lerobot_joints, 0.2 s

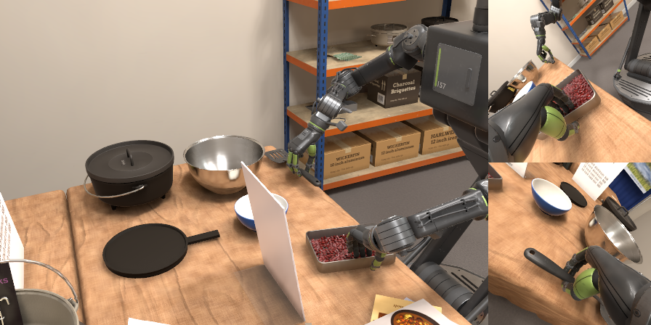R joints 31 49 -49 116 27 -72 53, 467 -214 807, 0 1 -100, 100 3 0, 14, tips 15 32 124, 24 61 125, 6 60 125, -10 41 57, -21 41 51. L joints 56 34 -54 45 108 -89 -103, 517 239 790, -3 -20 -98, 23 95 -20, 27, tips 15 -25 124, 21 -67 125, 4 -66 125, -12 -66 122, -27 -72 110. Torso joints 405. Camera 1132 1054 1558, -31 -84 -45, -93 37 -5
{"right_j1.pos": 30.8, "right_j2.pos": 49.5, "right_j3.pos": -48.7, "right_j4.pos": 115.9, "right_j5.pos": 26.7, "right_j6.pos": -71.6, "right_j7.pos": 52.6, "right_grip.pos": 14, "right_thumb_x.pos": 14.9, "right_thumb_y.pos": 31.8, "right_thumb_z.pos": 124.0, "right_index_x.pos": 23.5, "right_index_y.pos": 61.0, "right_index_z.pos": 125.2, "right_middle_x.pos": 5.5, "right_middle_y.pos": 60.1, "right_middle_z.pos": 125.2, "right_ring_x.pos": -10.1, "right_ring_y.pos": 40.6, "right_ring_z.pos": 56.7, "right_little_x.pos": -21.5, "right_little_y.pos": 40.7, "right_little_z.pos": 51.3, "left_j1.pos": 55.8, "left_j2.pos": 33.6, "left_j3.pos": -53.9, "left_j4.pos": 45.1, "left_j5.pos": 107.8, "left_j6.pos": -89.4, "left_j7.pos": -103.2, "left_grip.pos": 28, "left_thumb_x.pos": 15.4, "left_thumb_y.pos": -25.0, "left_thumb_z.pos": 124.2, "left_index_x.pos": 20.9, "left_index_y.pos": -67.5, "left_index_z.pos": 125.2, "left_middle_x.pos": 4.2, "left_middle_y.pos": -66.3, "left_middle_z.pos": 125.4, "left_ring_x.pos": -12.4, "left_ring_y.pos": -66.4, "left_ring_z.pos": 121.7, "left_little_x.pos": -27.4, "left_little_y.pos": -71.8, "left_little_z.pos": 109.6, "t1.pos": 404.9}

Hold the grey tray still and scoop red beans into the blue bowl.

{"right_j1.pos": 32.5, "right_j2.pos": 48.5, "right_j3.pos": -49.0, "right_j4.pos": 119.1, "right_j5.pos": 29.4, "right_j6.pos": -73.4, "right_j7.pos": 50.2, "right_grip.pos": 0, "right_thumb_x.pos": 17.1, "right_thumb_y.pos": 55.7, "right_thumb_z.pos": 115.1, "right_index_x.pos": 21.7, "right_index_y.pos": 49.3, "right_index_z.pos": 121.2, "right_middle_x.pos": 5.1, "right_middle_y.pos": 49.0, "right_middle_z.pos": 120.1, "right_ring_x.pos": -10.2, "right_ring_y.pos": 41.5, "right_ring_z.pos": 56.3, "right_little_x.pos": -21.1, "right_little_y.pos": 40.7, "right_little_z.pos": 51.1, "left_j1.pos": 55.8, "left_j2.pos": 33.7, "left_j3.pos": -53.9, "left_j4.pos": 45.1, "left_j5.pos": 107.8, "left_j6.pos": -89.4, "left_j7.pos": -103.2, "left_grip.pos": 20, "left_thumb_x.pos": 15.4, "left_thumb_y.pos": -28.6, "left_thumb_z.pos": 124.2, "left_index_x.pos": 20.9, "left_index_y.pos": -63.5, "left_index_z.pos": 125.2, "left_middle_x.pos": 4.2, "left_middle_y.pos": -61.3, "left_middle_z.pos": 125.5, "left_ring_x.pos": -12.4, "left_ring_y.pos": -61.3, "left_ring_z.pos": 121.7, "left_little_x.pos": -27.4, "left_little_y.pos": -67.3, "left_little_z.pos": 109.6, "t1.pos": 404.9}
